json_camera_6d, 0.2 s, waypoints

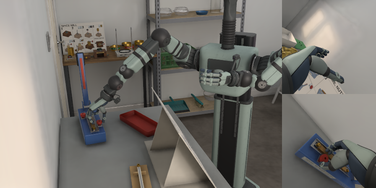R -204 127 1508, 4 93 37, -99 9 -14, 36, tips 14 14 104, 20 62 105, 5 62 105, -9 34 55. L 240 -82 1250, -97 -20 12, 17 -28 94, 81, tips 13 10 103, 18 -89 104, 3 -89 105, -11 -90 102. Base. Camera 755, -4 -93 -37
{"right": {"position": [-0.204, 0.127, 1.508], "rotation": [0.160, 0.358, -0.920, -0.986, 0.091, -0.137], "gripper": 0.036, "thumb": [0.014, 0.014, 0.104], "index": [0.020, 0.062, 0.105], "middle": [0.005, 0.062, 0.105], "ring": [-0.009, 0.034, 0.055]}, "left": {"position": [0.240, -0.082, 1.250], "rotation": [0.151, -0.940, -0.304, 0.175, -0.278, 0.945], "gripper": 0.081, "thumb": [0.013, 0.010, 0.103], "index": [0.018, -0.089, 0.104], "middle": [0.003, -0.089, 0.105], "ring": [-0.011, -0.090, 0.102]}, "base": [0.000, 0.000, 0.000]}

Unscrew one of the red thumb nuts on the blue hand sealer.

{"right": {"position": [-0.204, 0.121, 1.509], "rotation": [-0.586, 0.319, -0.745, -0.810, -0.204, 0.550], "gripper": 0.030, "thumb": [0.012, 0.019, 0.104], "index": [0.020, 0.062, 0.105], "middle": [0.006, 0.062, 0.105], "ring": [-0.009, 0.033, 0.055]}, "left": {"position": [0.240, -0.083, 1.250], "rotation": [0.152, -0.941, -0.304, 0.175, -0.277, 0.945], "gripper": 0.081, "thumb": [0.013, 0.010, 0.103], "index": [0.018, -0.089, 0.104], "middle": [0.003, -0.089, 0.105], "ring": [-0.011, -0.090, 0.102]}, "base": [0.000, 0.000, -0.001]}
